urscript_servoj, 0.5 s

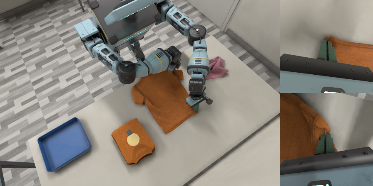R joints 126 -6 -99 88 -86 72 -109, 414 151 16, -2 15 -99, -38 91 15, 3. L joints 124 11 -102 56 82 -66 48, 724 93 18, 35 -1 -94, -1 -100 1, 2. Torso joints 305. Base. Camera 867 -329 999, -40 17 -90, 52 85 -7
servoj([2.2053, -0.1134, -1.7341, 1.5278, -1.5013, 1.2484, -1.8996]) # right
rq_move(248) # right
servoj([2.1694, 0.1888, -1.7726, 0.9705, 1.4351, -1.1589, 0.8368]) # left
rq_move(250) # left
set_torso([0.305])
set_base([0.000, 0.000, 0.0000])

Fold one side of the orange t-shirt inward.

servoj([2.2457, -0.0998, -1.7077, 1.5453, -1.4585, 1.3006, -1.8042]) # right
rq_move(254) # right
servoj([2.1799, 0.1792, -1.7635, 0.9645, 1.4396, -1.1800, 0.8353]) # left
rq_move(247) # left
set_base([0.000, 0.000, -0.0002])
